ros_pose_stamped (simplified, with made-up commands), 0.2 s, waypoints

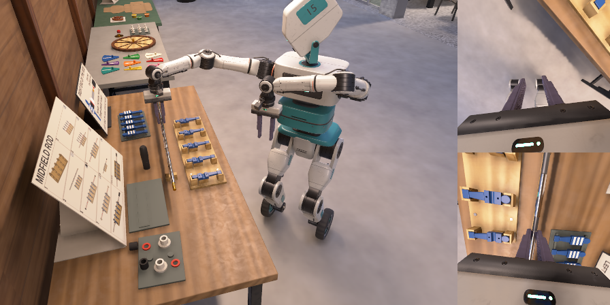R 495 -598 88, -1 0 -100, 72 -70 -1, 15. L 381 -65 105, 0 0 -100, 12 -99 0, 44. Base. Camera 1617 512 994, -69 -43 -59, -52 85 -2
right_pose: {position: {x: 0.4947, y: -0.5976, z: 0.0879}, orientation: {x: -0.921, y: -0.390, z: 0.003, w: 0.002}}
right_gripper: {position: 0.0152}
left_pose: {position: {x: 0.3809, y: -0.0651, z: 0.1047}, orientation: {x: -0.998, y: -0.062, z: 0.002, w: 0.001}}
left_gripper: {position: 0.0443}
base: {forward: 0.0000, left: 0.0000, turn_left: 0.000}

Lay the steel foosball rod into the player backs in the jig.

right_pose: {position: {x: 0.4946, y: -0.5971, z: 0.0901}, orientation: {x: -0.921, y: -0.390, z: 0.000, w: 0.002}}
right_gripper: {position: 0.0000}
left_pose: {position: {x: 0.3807, y: -0.0647, z: 0.1048}, orientation: {x: -0.998, y: -0.062, z: 0.002, w: 0.001}}
base: {forward: -0.0181, left: 0.0000, turn_left: -0.002}
